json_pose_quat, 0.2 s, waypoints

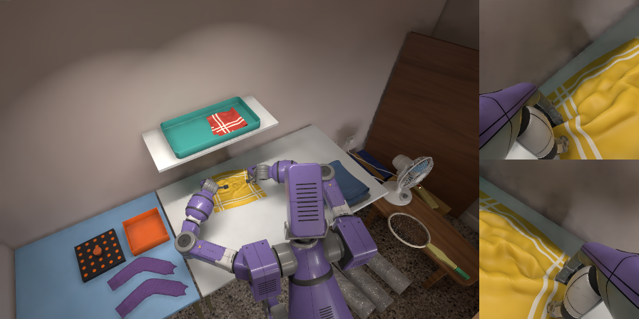R 660 40 16, 4 0 -100, 100 8 4, 16, tips 15 29 124, 21 59 125, 4 60 125, -13 61 122. L 649 282 14, 3 0 -100, -100 -8 -3, 10, tips 16 -37 122, 21 -60 124, 4 -63 124, -12 -61 122. Base. Camera -324 347 1329, 65 -16 -74, -27 -96 -3
{"right": {"position": [0.660, 0.040, 0.016], "rotation": [0.012, 0.679, 0.734, 0.014], "gripper": 0.016, "thumb": [0.015, 0.029, 0.124], "index": [0.021, 0.059, 0.125], "middle": [0.004, 0.060, 0.125], "ring": [-0.013, 0.061, 0.122]}, "left": {"position": [0.649, 0.282, 0.014], "rotation": [0.012, -0.733, 0.680, -0.011], "gripper": 0.010, "thumb": [0.016, -0.037, 0.122], "index": [0.021, -0.060, 0.124], "middle": [0.004, -0.063, 0.124], "ring": [-0.012, -0.061, 0.122]}, "base": [0.000, 0.000, 0.000]}

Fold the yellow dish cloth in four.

{"right": {"position": [0.663, 0.040, 0.014], "rotation": [0.015, 0.679, 0.734, 0.016], "gripper": 0.008, "thumb": [0.015, 0.034, 0.124], "index": [0.021, 0.054, 0.125], "middle": [0.004, 0.057, 0.125], "ring": [-0.013, 0.055, 0.122]}, "left": {"position": [0.650, 0.282, 0.014], "rotation": [0.013, -0.733, 0.680, -0.015], "gripper": 0.006, "thumb": [0.016, -0.039, 0.122], "index": [0.021, -0.057, 0.124], "middle": [0.004, -0.062, 0.124], "ring": [-0.012, -0.059, 0.122]}}
